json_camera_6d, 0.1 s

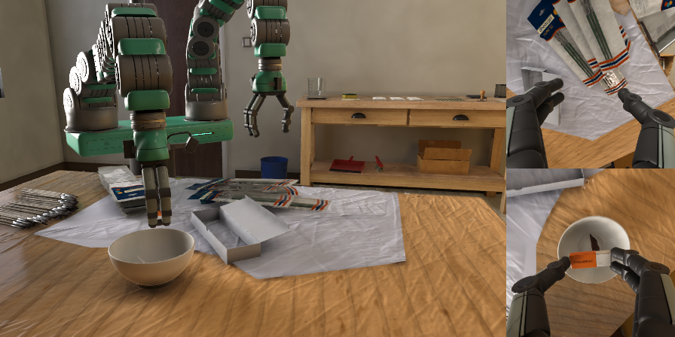R -171 78 756, 6 99 15, 31 12 -94, 57, tips 0 -38 145, 12 37 146, -12 37 147. L 44 -103 1104, 1 97 25, 85 -13 50, 80, tips 0 50 146, 12 -48 146, -12 -48 147. Camera 1080, -1 -97 -24
{"right": {"position": [-0.171, 0.078, 0.756], "rotation": [0.949, -0.099, 0.298, 0.308, 0.121, -0.944], "gripper": 0.057, "thumb": [0.000, -0.038, 0.145], "index": [0.012, 0.037, 0.146], "middle": [-0.012, 0.037, 0.147]}, "left": {"position": [0.044, -0.103, 1.104], "rotation": [-0.519, -0.206, 0.830, 0.855, -0.134, 0.501], "gripper": 0.080, "thumb": [0.000, 0.050, 0.146], "index": [0.012, -0.048, 0.146], "middle": [-0.012, -0.048, 0.147]}}

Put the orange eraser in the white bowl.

{"right": {"position": [-0.178, 0.089, 0.740], "rotation": [0.950, -0.098, 0.297, 0.307, 0.115, -0.945], "gripper": 0.043, "thumb": [0.000, -0.028, 0.144], "index": [0.012, 0.029, 0.146], "middle": [-0.012, 0.029, 0.146]}, "left": {"position": [0.044, -0.103, 1.104], "rotation": [-0.519, -0.207, 0.829, 0.855, -0.134, 0.501], "gripper": 0.080, "thumb": [0.000, 0.049, 0.146], "index": [0.012, -0.048, 0.146], "middle": [-0.012, -0.048, 0.147]}}
